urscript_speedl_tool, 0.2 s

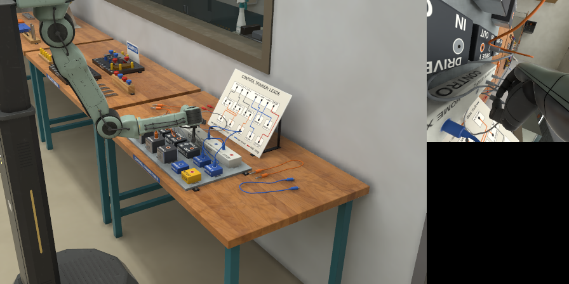R -56 972 2204, 54 43 73, -81 2 59, 0, tips 24 42 129, 25 66 131, 8 54 76, -13 52 67. Base. Camera 1078, 0 44 90, 100 -1 0

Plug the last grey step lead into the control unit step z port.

speedl(in_tool([0.043, 0.004, 0.022, 0.03, -0.19, -0.07]), a=5)
rq_move(255)
set_thumb([0.000, 0.000, 0.000])
set_index([0.000, 0.000, 0.000])
set_middle([0.000, 0.000, 0.000])
set_ring([0.000, 0.000, 0.000])
set_base([0.000, 0.000, 0.00])
